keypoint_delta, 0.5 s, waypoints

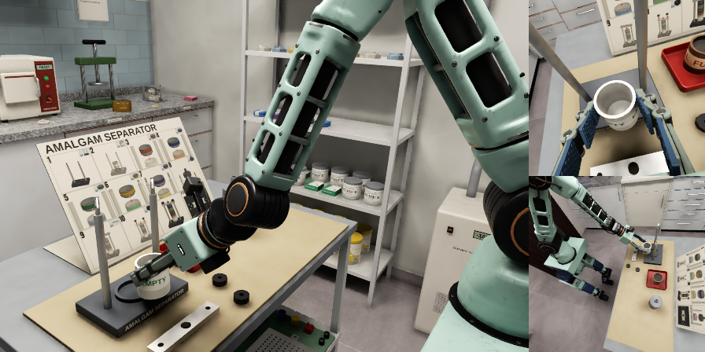R -176 396 613, -62 66 43, 57 -1 82, 56. Base. Camera 502, 1 33 94, 100 -4 0

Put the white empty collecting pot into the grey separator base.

R452501529513514496503514484 B500500500
